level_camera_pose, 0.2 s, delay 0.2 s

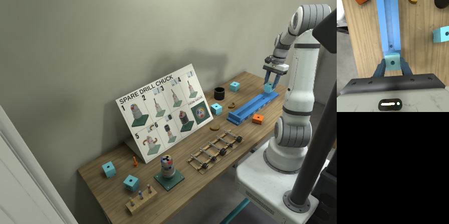R 483 709 1087, -17 98 -13, -63 0 78, 39. Base. Camera 1690, -6 61 79, 100 9 0
R621677522483598487437500578039 B500500500

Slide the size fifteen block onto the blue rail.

R622679522484598488437499577030
